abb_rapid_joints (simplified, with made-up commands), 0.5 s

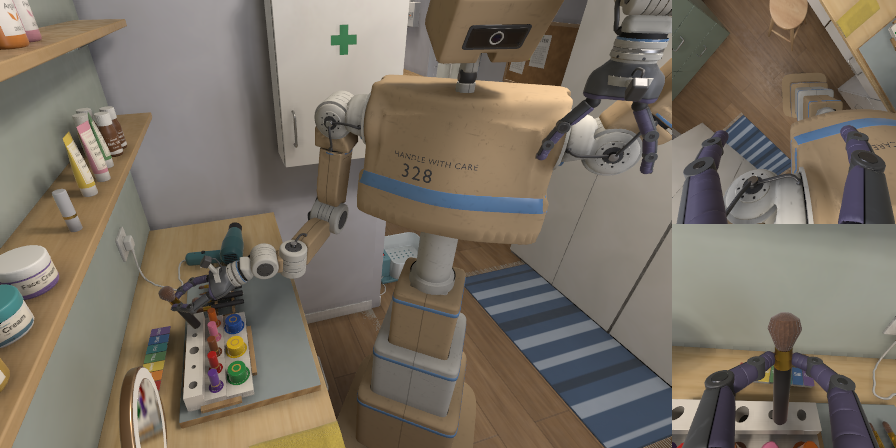R joints -5 5 4 98 50 -27 87, 391 -558 979, 54 -76 -36, -80 -60 7, 15, tips 0 -17 145, 0 15 146. L joints -2 147 71 125 -74 77 -90, 170 228 1387, 0 0 -100, 0 -100 0, 126, tips 0 75 146, 0 -74 147. Torso joints 652. Base. Camera 844 52 1620, -78 -32 -54, -38 93 -1
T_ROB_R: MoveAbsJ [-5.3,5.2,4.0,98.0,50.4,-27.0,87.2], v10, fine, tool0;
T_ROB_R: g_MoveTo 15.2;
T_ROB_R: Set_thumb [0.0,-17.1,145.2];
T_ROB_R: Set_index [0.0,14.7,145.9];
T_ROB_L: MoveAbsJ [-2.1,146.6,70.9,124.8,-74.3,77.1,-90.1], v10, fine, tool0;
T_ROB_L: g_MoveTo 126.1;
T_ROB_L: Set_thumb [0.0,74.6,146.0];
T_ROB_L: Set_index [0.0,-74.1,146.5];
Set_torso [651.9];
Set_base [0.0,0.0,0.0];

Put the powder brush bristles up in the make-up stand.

T_ROB_R: MoveAbsJ [-0.8,-1.3,-1.3,77.0,52.7,6.2,99.8], v200, fine, tool0;
T_ROB_R: g_MoveTo 0.5;
T_ROB_R: Set_thumb [0.0,-3.1,139.2];
T_ROB_R: Set_index [0.0,-6.2,136.0];
T_ROB_L: MoveAbsJ [-2.0,146.5,71.0,124.9,-74.3,77.2,-90.0], v10, fine, tool0;
